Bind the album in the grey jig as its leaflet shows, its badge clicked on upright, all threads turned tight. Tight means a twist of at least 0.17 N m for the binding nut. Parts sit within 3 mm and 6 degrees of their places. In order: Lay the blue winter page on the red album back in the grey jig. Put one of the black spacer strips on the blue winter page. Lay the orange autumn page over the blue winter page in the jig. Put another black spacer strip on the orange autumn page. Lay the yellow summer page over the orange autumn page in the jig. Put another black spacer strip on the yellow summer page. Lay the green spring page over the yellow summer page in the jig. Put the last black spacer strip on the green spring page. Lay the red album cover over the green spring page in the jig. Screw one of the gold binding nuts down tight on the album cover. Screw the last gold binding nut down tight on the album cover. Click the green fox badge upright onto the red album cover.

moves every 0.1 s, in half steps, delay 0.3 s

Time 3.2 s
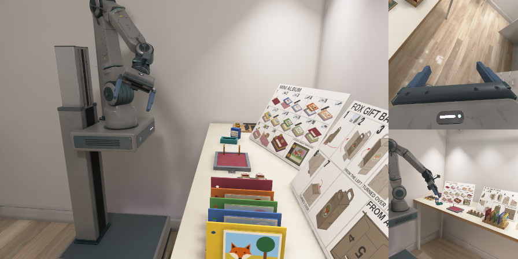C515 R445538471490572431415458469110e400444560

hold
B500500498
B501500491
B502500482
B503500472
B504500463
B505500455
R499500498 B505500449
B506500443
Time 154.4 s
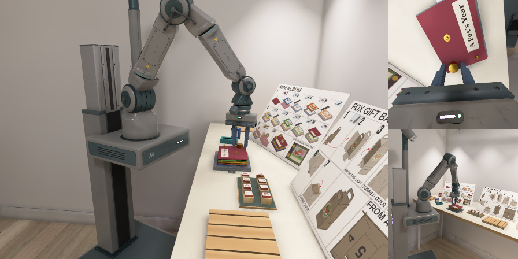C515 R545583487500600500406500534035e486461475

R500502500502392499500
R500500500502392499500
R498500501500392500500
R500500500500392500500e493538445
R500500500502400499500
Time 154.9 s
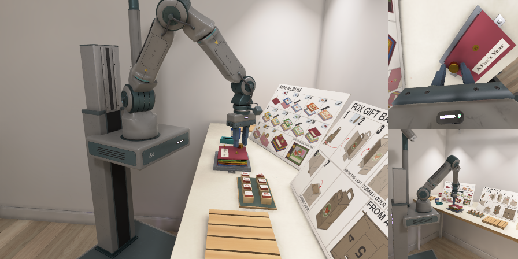C515 R545583487500600500422500437035e484466464

R499500498502438499500e494528464
R500500500500478500500
R501500502
R500500500500500500500
hold
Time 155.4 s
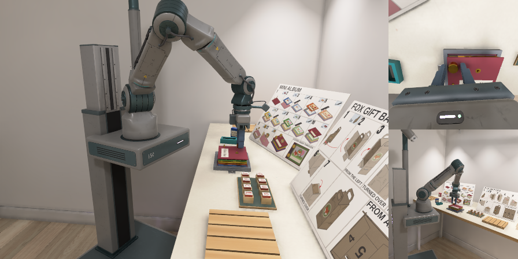C515 R545583487500600500498500400035e482474451

R500500500500508500480
R500500500500546500500
R500500500498588501500
R500500500498608501500
R500500500498610501500
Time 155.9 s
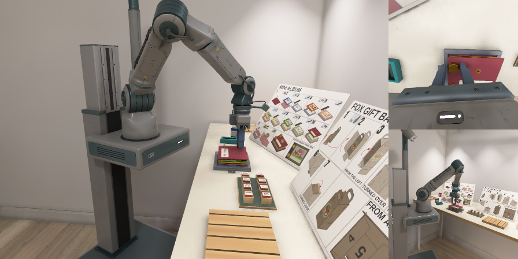C515 R545583487500600500486500401023e482473453

R500500500498610501500
R500500500498610501500e506476540
R500500500498610501500
R500500500499610503500
R500500500499610503500
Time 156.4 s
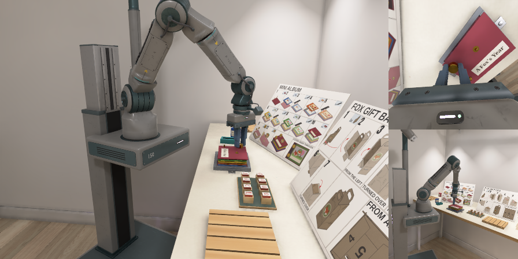C515 R545583487500600500408500461023e484465465

R500500500498610501500
R502500499498610501500
R502500499499610503500
R502500499499610503500
R502502499498610501500
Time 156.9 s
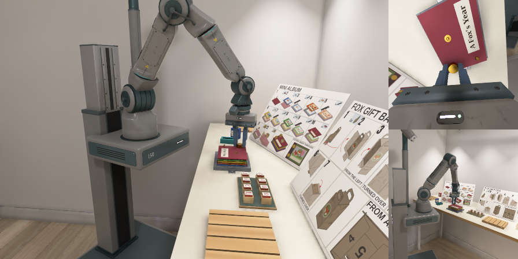C515 R545583487500600500414500551023e485461474

R502502499498610501500
R502502499498610501500
R502502499498610501500
R501502497498610501500
R501502497500610500500e506498523
